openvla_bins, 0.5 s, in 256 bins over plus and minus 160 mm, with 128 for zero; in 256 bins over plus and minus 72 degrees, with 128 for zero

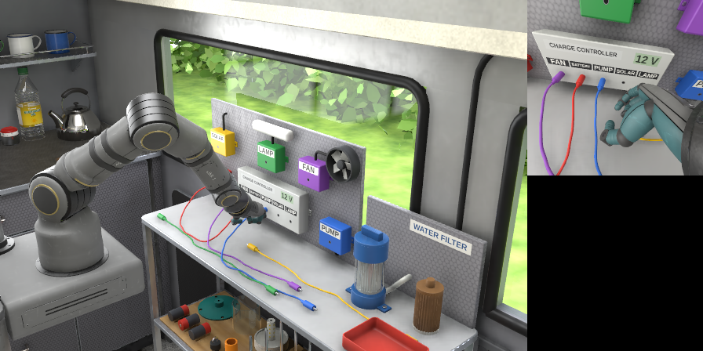R -46 124 1553, -28 58 77, 92 -6 38, 13, tips 14 21 90, 14 58 91, 6 36 62. Base. Camera 747, -1 -93 -37

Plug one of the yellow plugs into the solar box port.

152 156 99 128 108 114 43 128 128 128 128 128 128 128 128 128 128 128 128
